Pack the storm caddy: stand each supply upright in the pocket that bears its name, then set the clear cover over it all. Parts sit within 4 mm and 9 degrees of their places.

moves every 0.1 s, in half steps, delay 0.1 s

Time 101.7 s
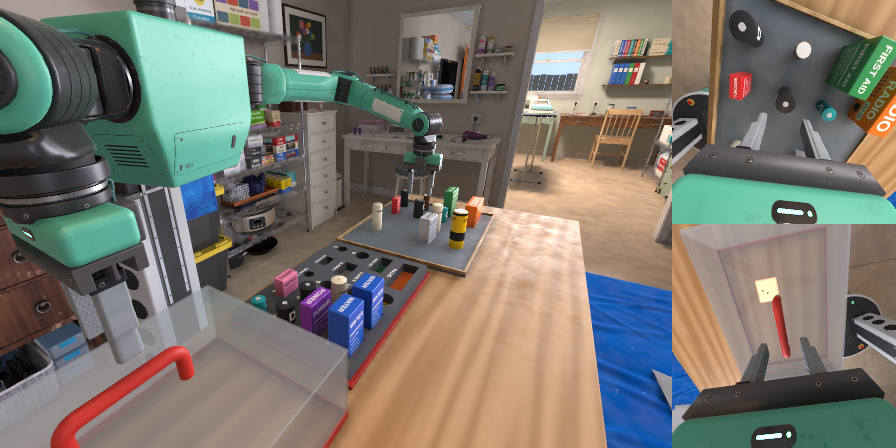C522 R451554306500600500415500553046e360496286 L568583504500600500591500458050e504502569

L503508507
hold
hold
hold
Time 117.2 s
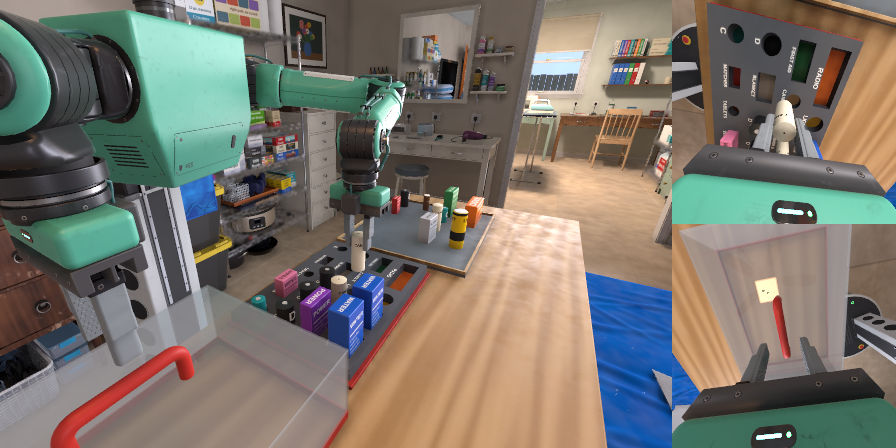C522 R451554305500600501415500553046e360496286 L510578396500600501585500448029e532510484

L490518463
L494516483
L498508496
hold
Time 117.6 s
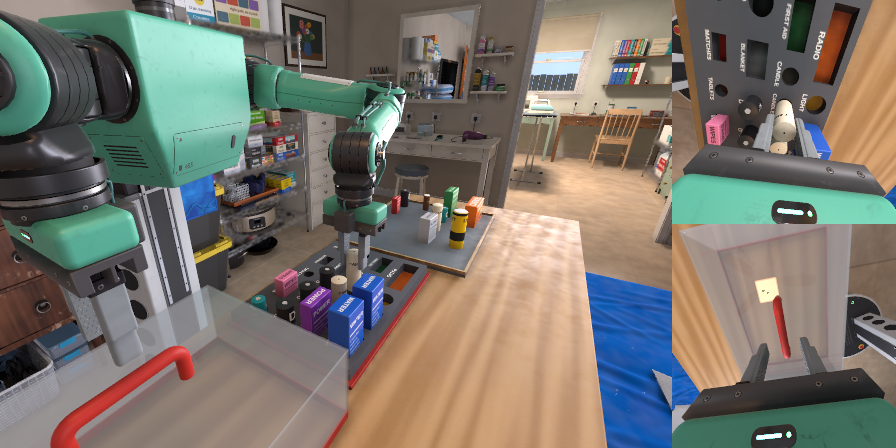C522 R451554306500600500415500553046e360496286 L508582388500600500584500446029e531512479

hold
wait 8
L499500503
L499504503502500499500
L499508503
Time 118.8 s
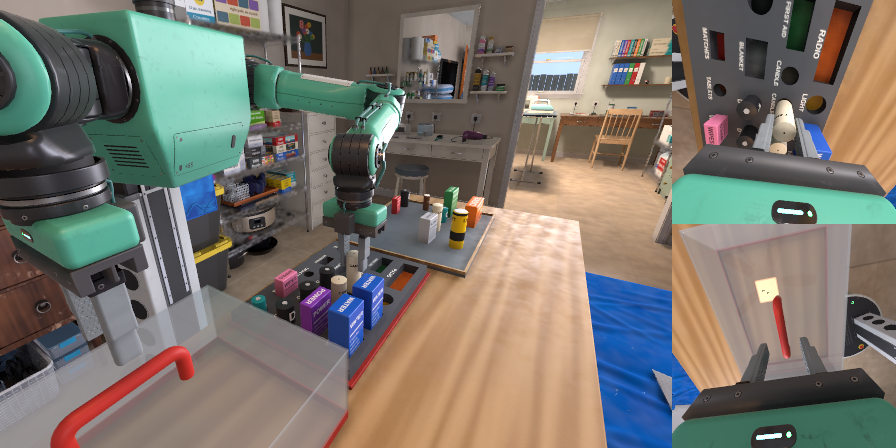C522 R451554306500600501415500553046e360496286 L508583388501600500584500446029e531513479

L499508503
L499508503
L499510503
L499510503
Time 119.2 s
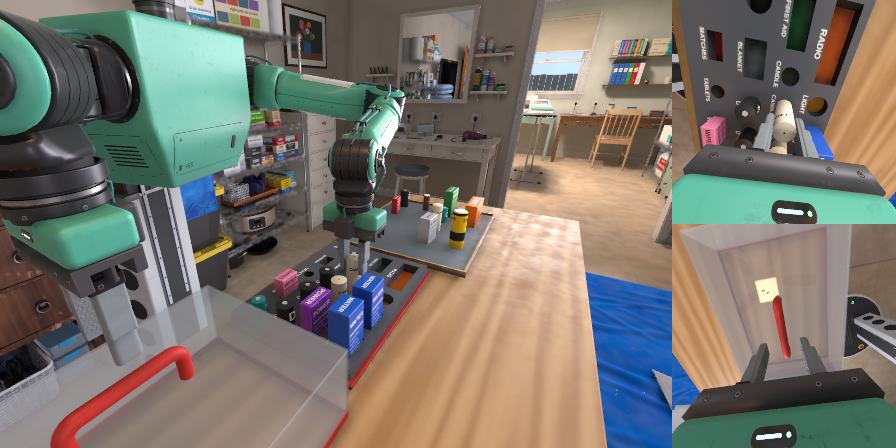C522 R451554305500600501415500553046e360496286 L508585388501600501584500446029e531514478

L499508503
L499508503e499502498
L499510503e499502498
L499510503e499502498
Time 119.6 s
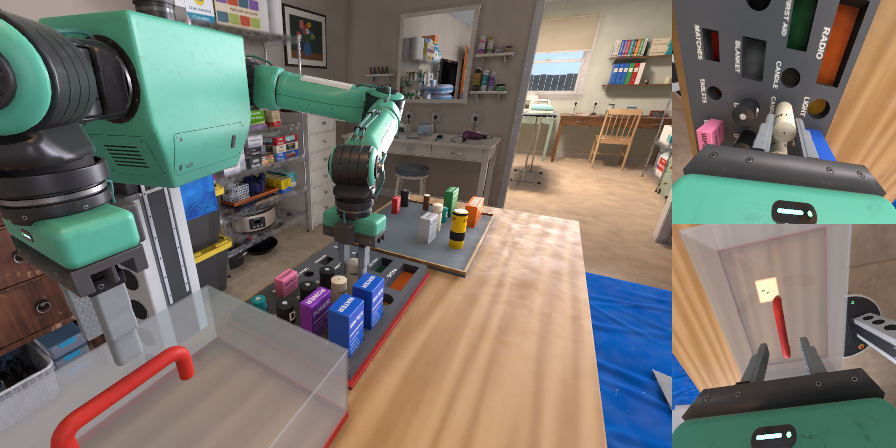C522 R451554305500600501415500553046e360496286 L508588389501600501584500446029e530515478

L499508503
L499508503
hold
hold
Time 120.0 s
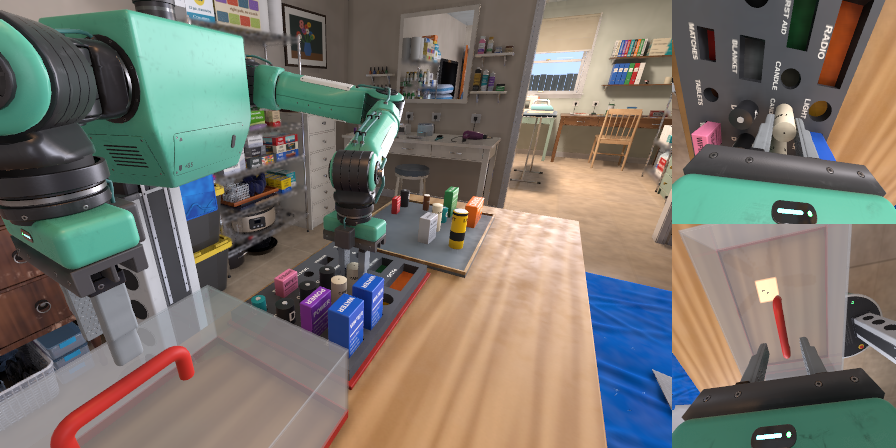C522 R451554306500600501415500553046e360496286 L508590389501600500584500446029e530515478

L497500503500500500510
L499500503500500500509
hold
hold
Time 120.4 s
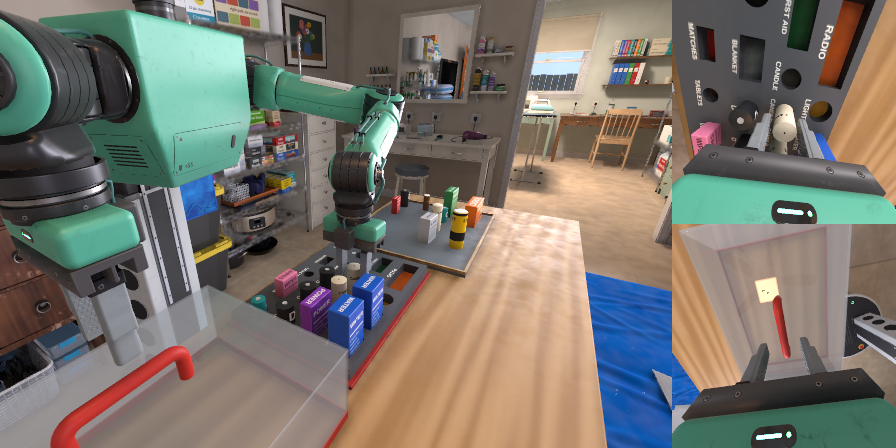C522 R451554305500600501415500553046e360496286 L508590389501600500584500446038e530516478

L496498502
hold
hold
L499496503
L499484503
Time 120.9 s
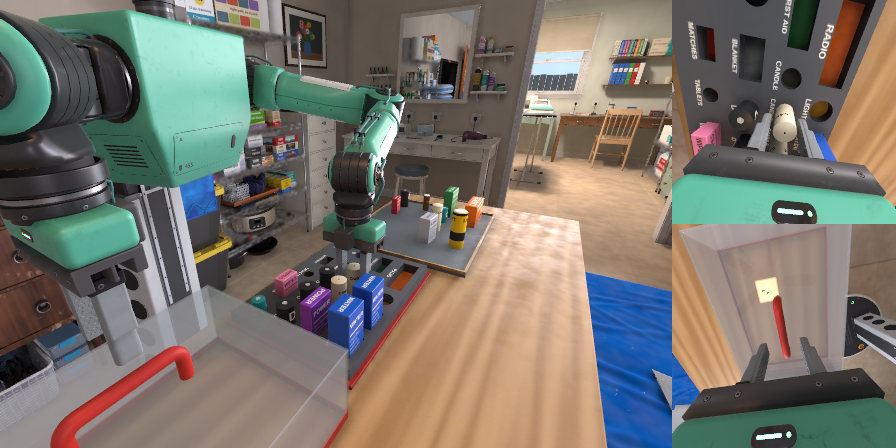C522 R451554305500600501415500553046e360496286 L508590389501600501584500446038e530516478

L503470507
L516464535500502500500
L531462563
L543470584500504500500
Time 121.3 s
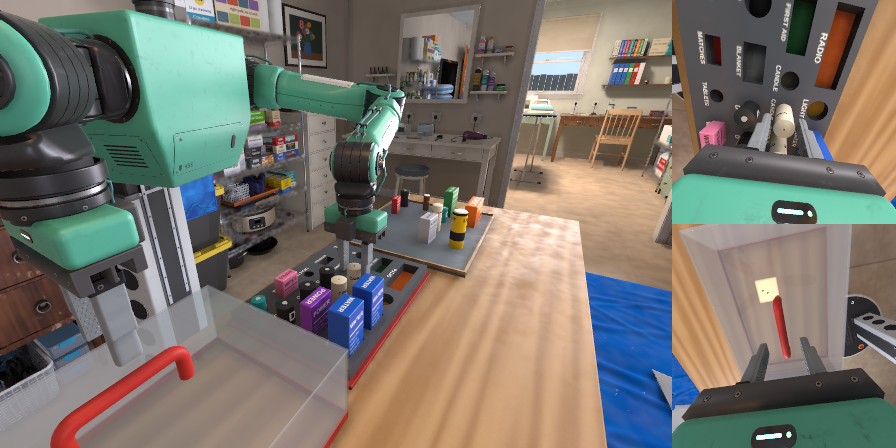C522 R451554305500600501415500553046e360496286 L510584393501600501584500446038e532511486

L548482595e509480597
L549488598500504500500e504478599
L549490597e497484600
L549492598500502500500e490490599
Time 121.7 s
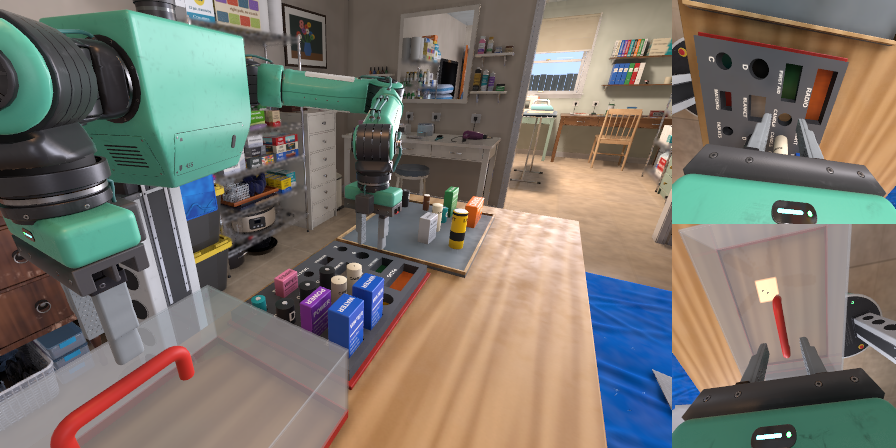C522 R451554306500600501415500553046e360496286 L521580414501600500582499443038e533507508

L549494598500504500500e485490593
L549496598e481488592
L547496597500502500500e476488588
L549496598500504500500e473488580
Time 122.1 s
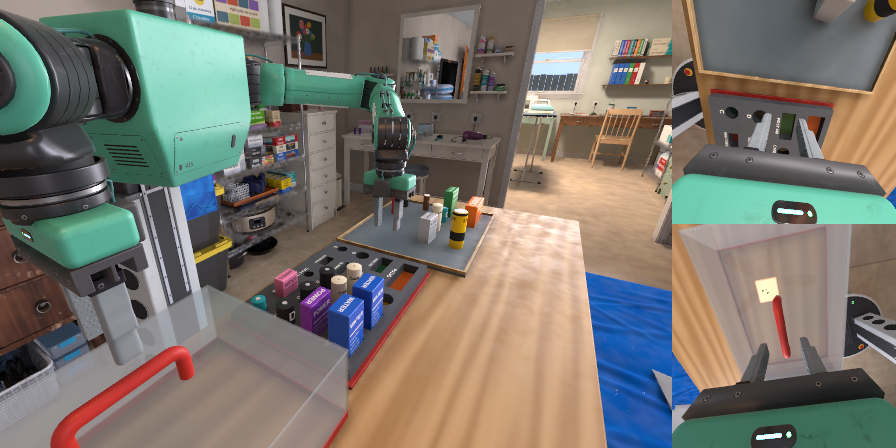C522 R451554306500600501415500553046e360496286 L533579435501600500581499442038e529505530

L549498598
L549498598502502499500
L549498598502504499500
L550498600500504500500
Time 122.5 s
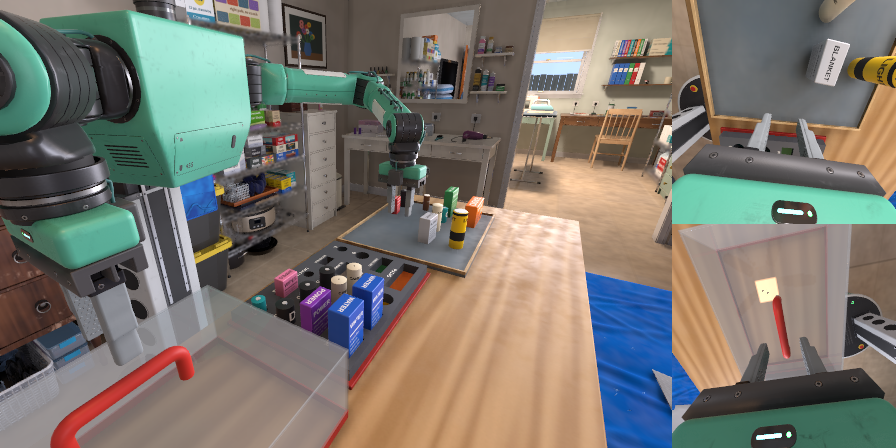C522 R451554306500600501415500553046e360496286 L544579456501600500580500440038e521503548

L549498598e462490561
L549500597500502500500e466486551
L549500597502504499500
L549500597502504499500
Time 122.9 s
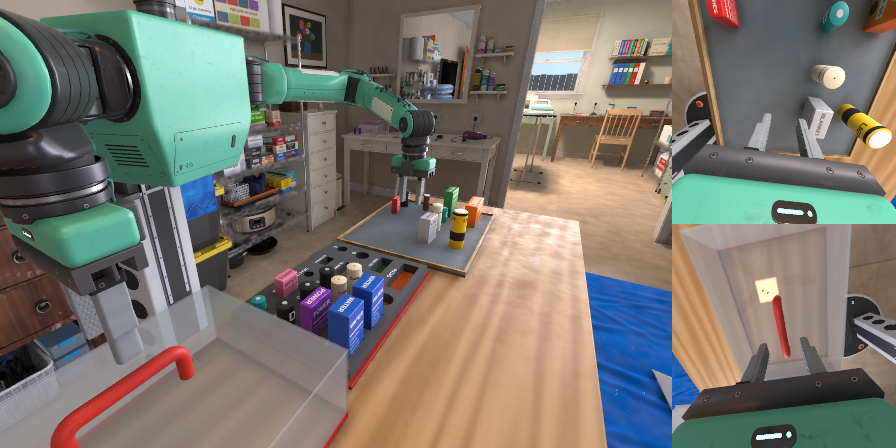C522 R451554306500600500415500553046e360497286 L556579478500600500578500438038e512501560

L549502597500504500500
L549504597
L549504597500502500500
L549506597502504499500e481498520
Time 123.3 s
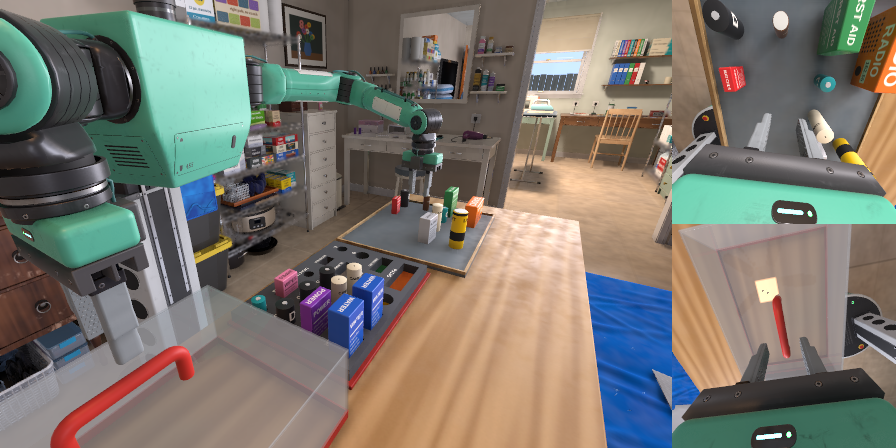C522 R451554306500600500415500553046e360497286 L567580499500600500577500436038e505502568

L547510593e488496512
L541514580500502500500
L532516565500502500500
L519516542
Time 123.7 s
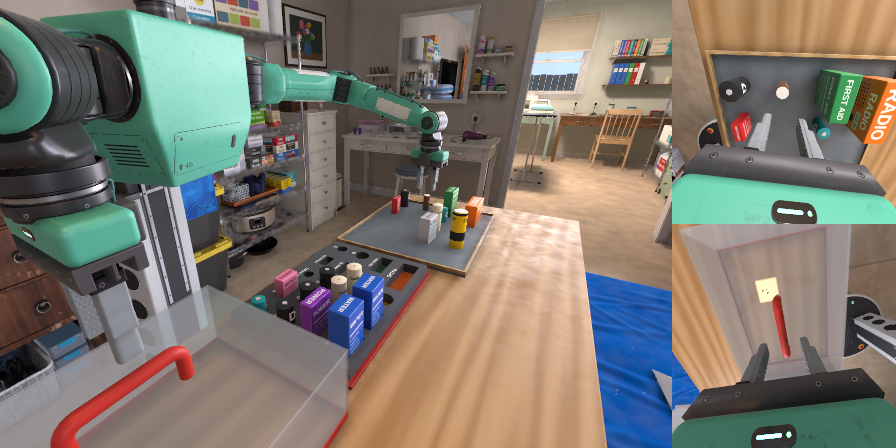C522 R451554306500600500415500553046e360496286 L577582516500600500575500434038e503502570

L508514523
L502506508
L498500501
hold
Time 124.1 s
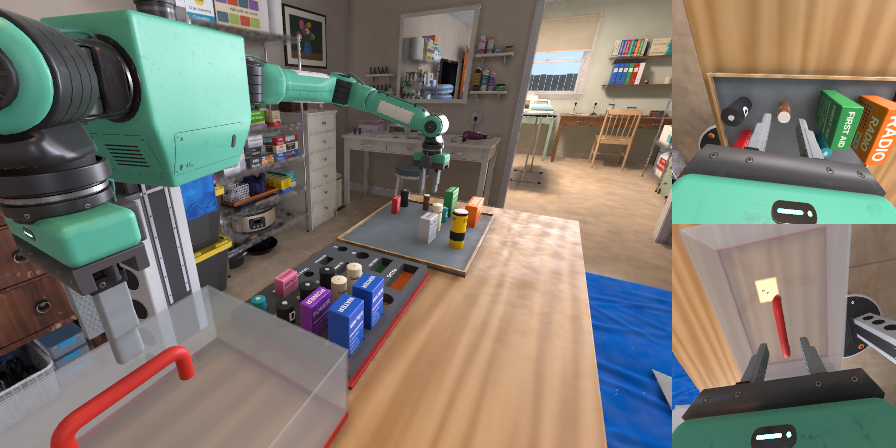C522 R451554306500600500415500553046e360496286 L580585522500600500575500434038e503503570

hold
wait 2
L499498498
hold
hold
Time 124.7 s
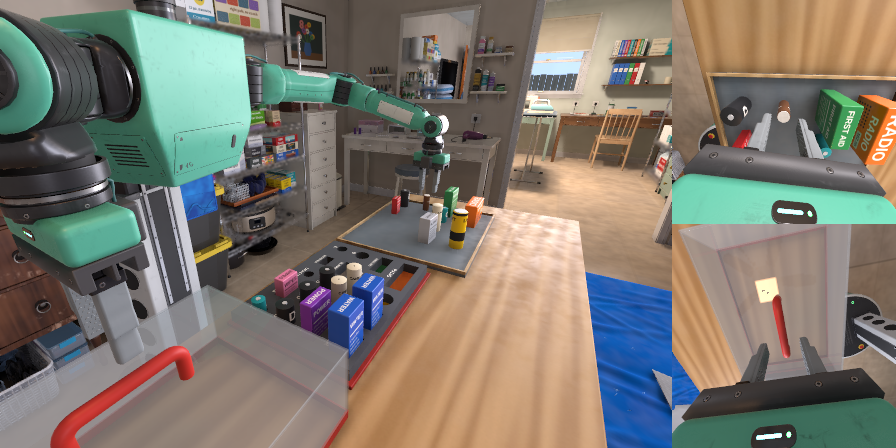C522 R451554306500600500415500553046e360496286 L580585522500600500575500434038e503503570

hold
L498508501
L497522499
L497536499
L498544501
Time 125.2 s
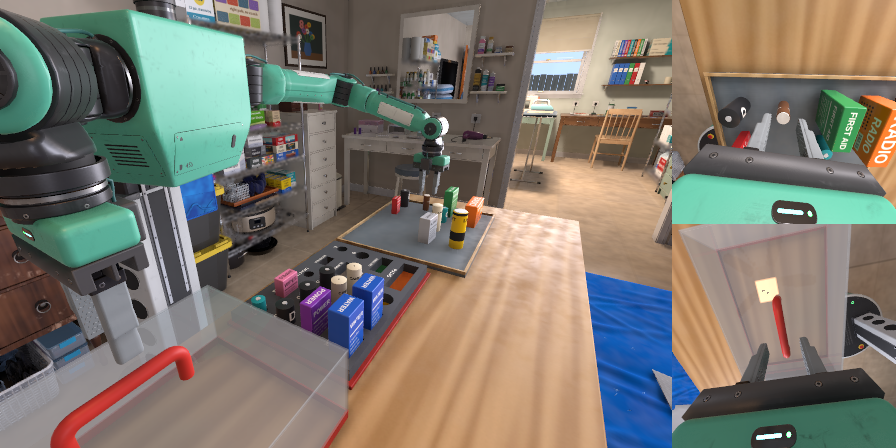C522 R451554306500600500415500553046e360496286 L580589522500600500575500434038e504505569

L498534501
L498520501
L498508501
hold
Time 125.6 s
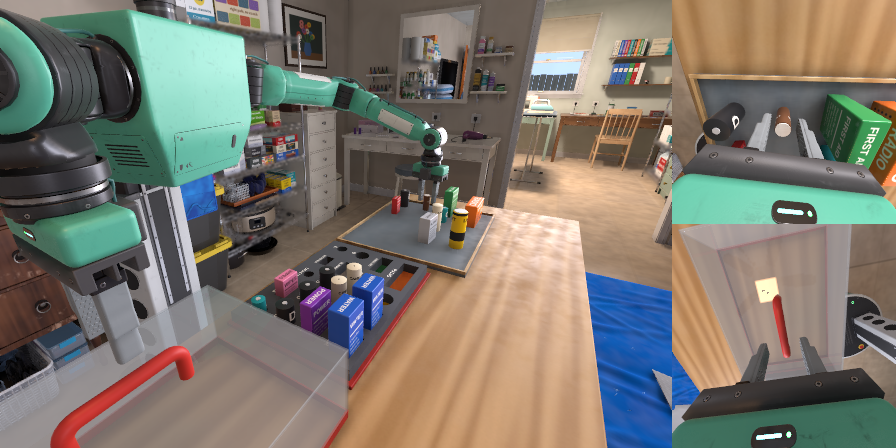C522 R451554306500600500415500553046e360496286 L580596522500600500575500434038e505507568

hold
L498498501500500500480
hold
hold
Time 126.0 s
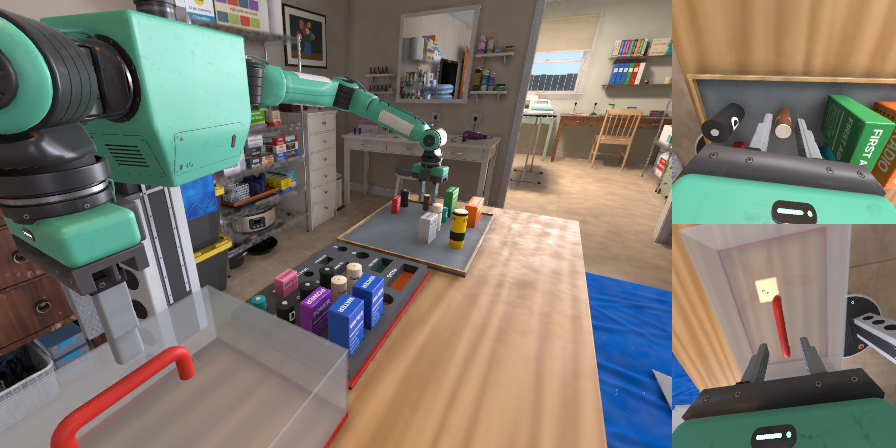C522 R451554306500600500415500553046e360496286 L580596522500600500575500434021e505507568

hold
hold
L498498501500500500496
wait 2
L498488501
L496476495
L481470478e499484503
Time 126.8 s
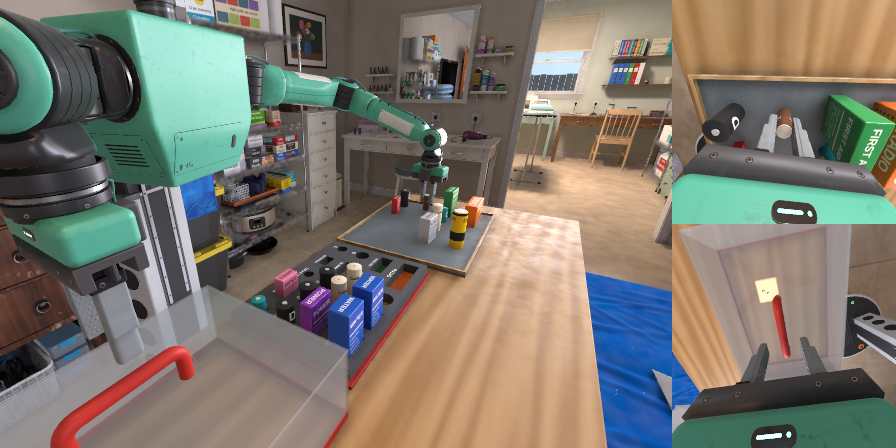C522 R451554306500600500415500553046e360496286 L580594522500600500575500434021e504506569

L463468458
L448470438500498500500
L436478423500496500500
L432484419
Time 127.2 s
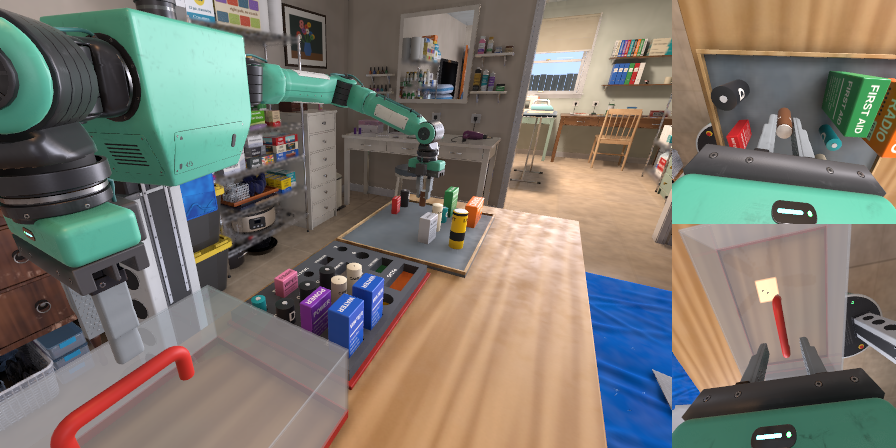C522 R451554306500600500415500553046e360496286 L571588511500600501576500435021e503503570

L429486416500498500500e511492491
L429488416500496500500
L431490417498496501500
L429492416498496501500
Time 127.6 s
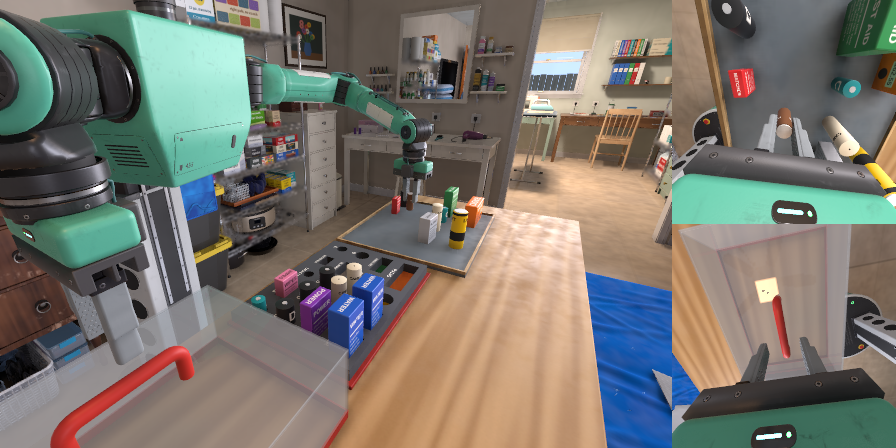C522 R451554306500600500415500553046e360496286 L555586493501600501577500437021e506503567

L429494416
L430494415500498500500e535506460
L430494415501496502500e539506451
L429494416e541504446
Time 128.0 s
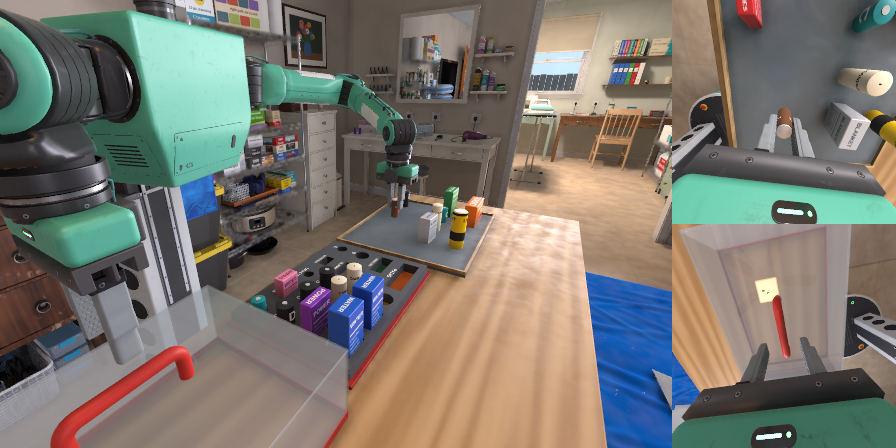C522 R451554306500600500415500553046e360496286 L539584474501600501579500439021e513505559

L430496418498498501500
L430496418498496501500
L430496418
L430498418500498500500
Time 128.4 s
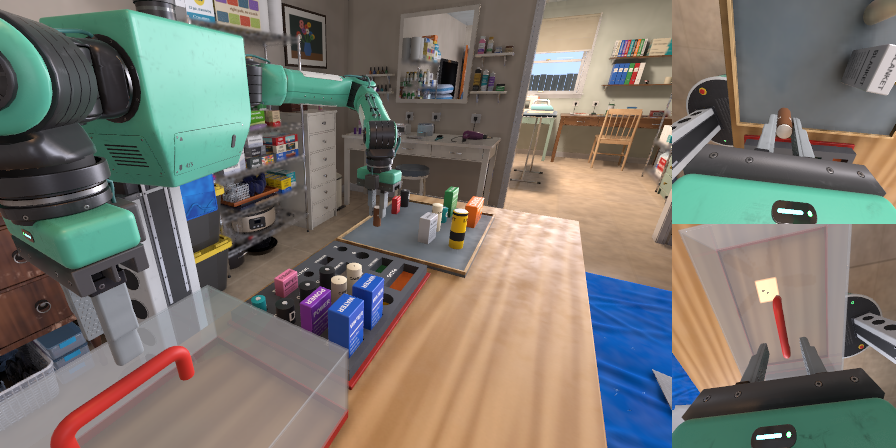C522 R451554306500600500415500553046e360496286 L524584455500600501581500441021e522507544

L431498417498496501500e537514413
L430498415498496501500e535514403
L430498418e529518401
L430500418500498500500e524522399
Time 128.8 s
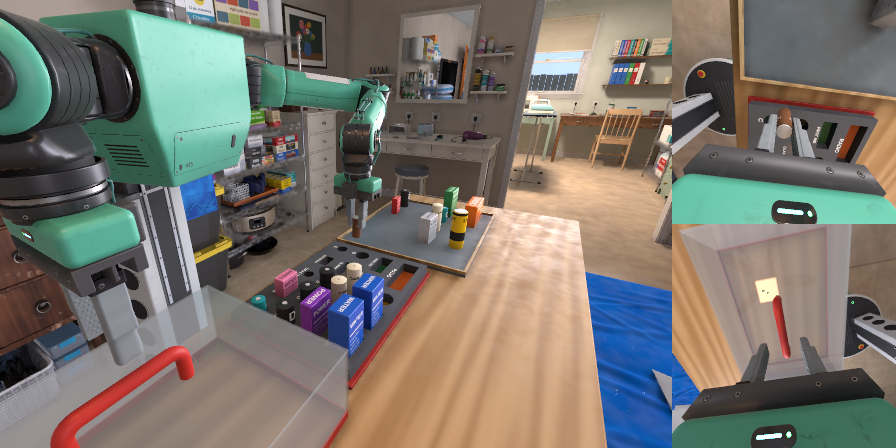C522 R451554306500600500415500553046e360496286 L508584436500600501582501443021e530511523

L430502418500496500500e516526391
L430504418498496501500e509524390
L431508422498496501500
L441512433
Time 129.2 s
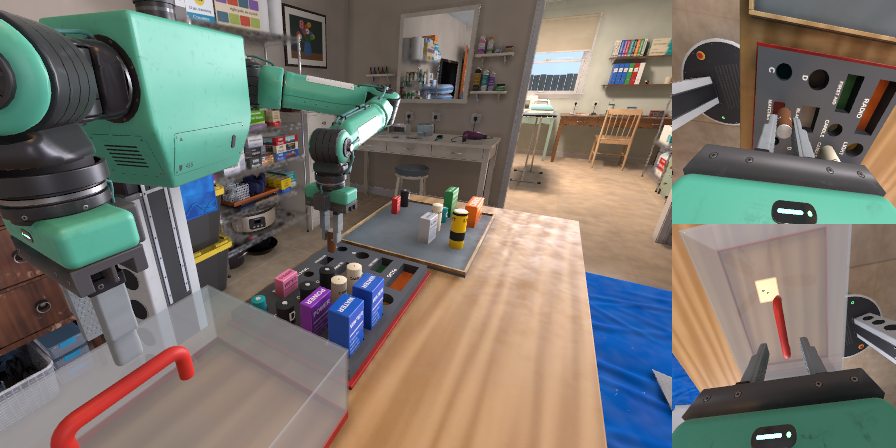C522 R451554305500600500415500553046e360496286 L493585418500600501583501445021e532516499

L454514446
L470514468497498499500
L484514485
L492508497500500500500
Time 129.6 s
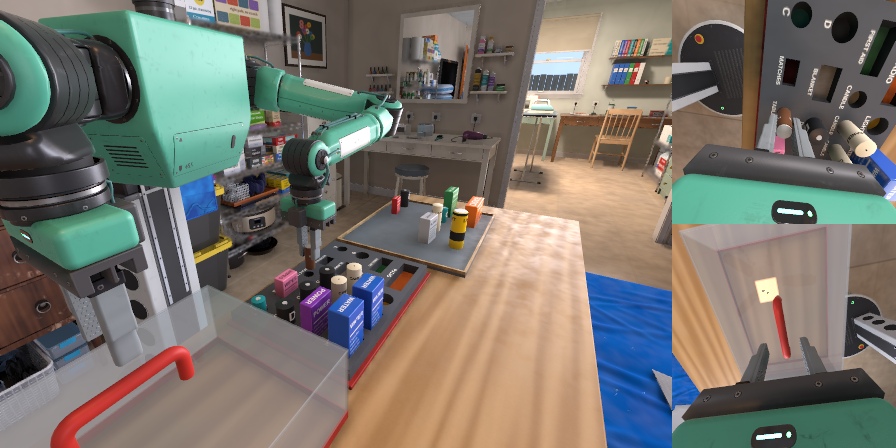C522 R451554305500600501415500553046e360496286 L484588407500600500584500446021e531521488

hold
hold
hold
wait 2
L502498504
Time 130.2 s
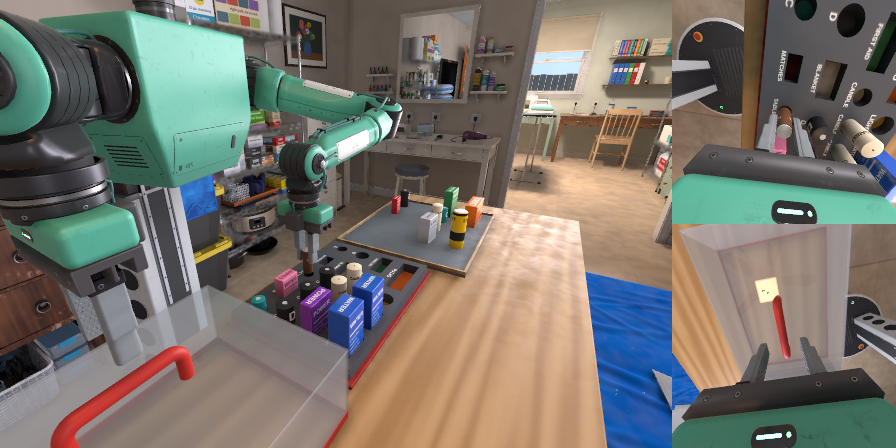C522 R451554306500600501415500553046e360496286 L483589407500600500584500446021e530521487

hold
hold
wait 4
L499500503
L498504501498500501500
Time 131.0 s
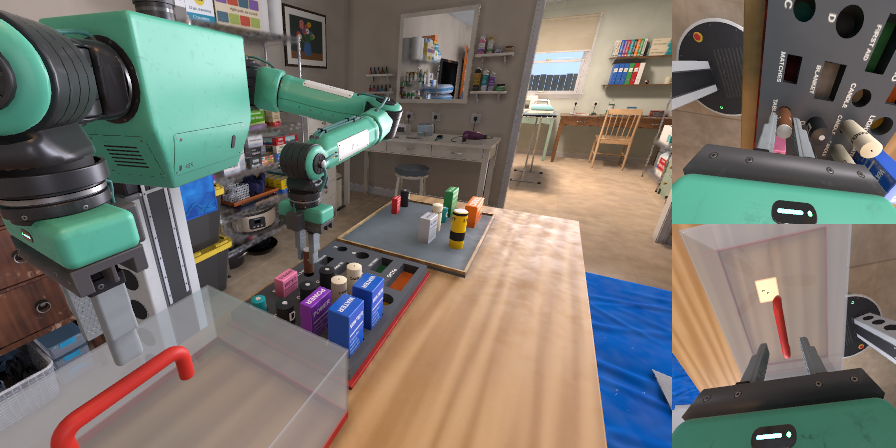C522 R451554305500600501415500553046e360496286 L483589407500600500584500446021e531521487

L498508501
L499508503
L499510503
L499510503
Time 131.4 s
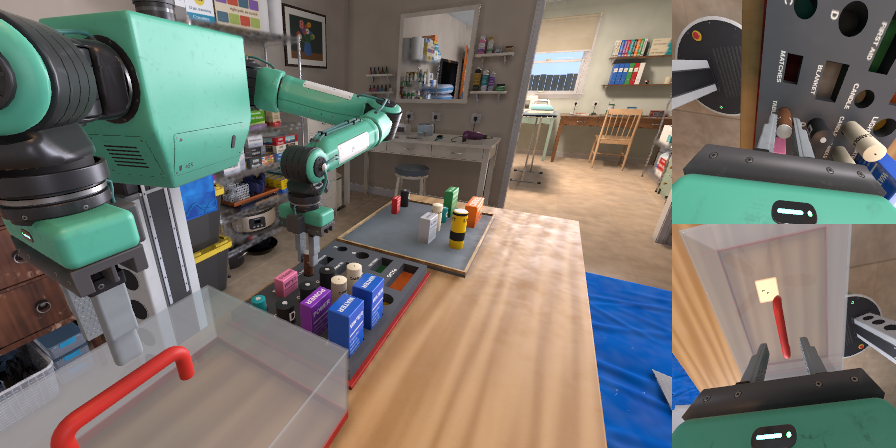C522 R451554306500600501415500553046e360496286 L483591407500600500584500446021e530522488

L499510503
L499510503
L499510503
L499510503
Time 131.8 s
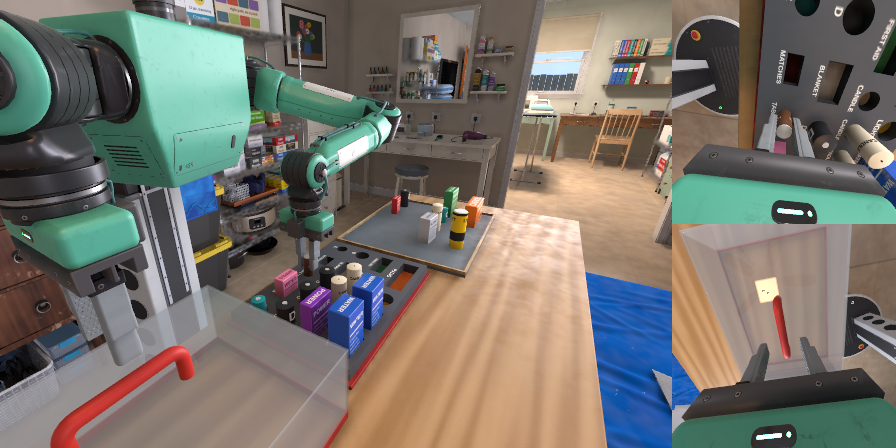C522 R451554306500600501415500553046e360496286 L483593407499600500584500446021e530524488

L499510503
L499510503
L499508503
hold
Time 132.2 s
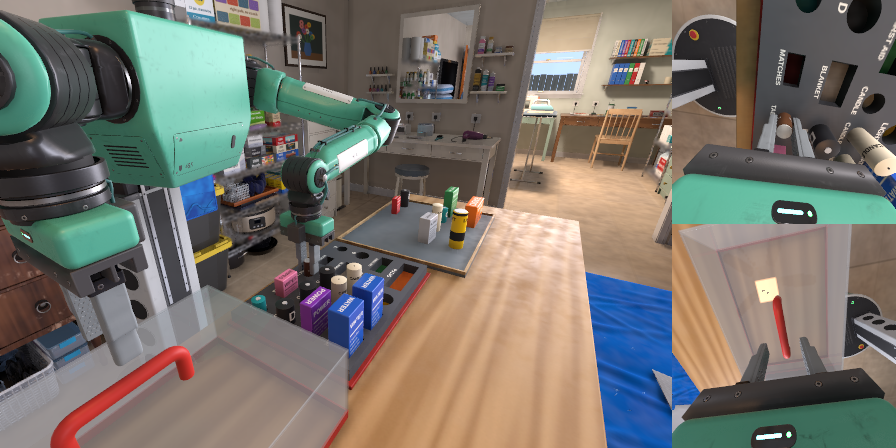C522 R451554305500600501415500553046e360496286 L483596407500600500584500446021e529525488

hold
L499502503500500500510
L499502503500500500509
hold
hold
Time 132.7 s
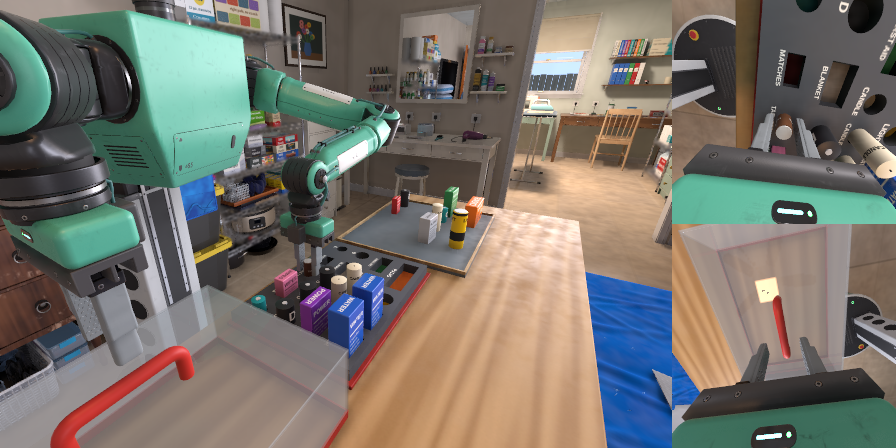C522 R451554306500600501415500553046e360496286 L484596407500600500584500446030e529525488

L496498502
hold
hold
L499496503
L499488503
